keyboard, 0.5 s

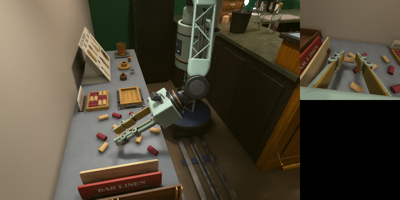R -120 531 517, -84 52 -15, -17 1 99, 45. Base. Camera 625, -1 58 81, 100 1 0

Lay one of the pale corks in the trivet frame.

> a10 r6 w138 q1 x6
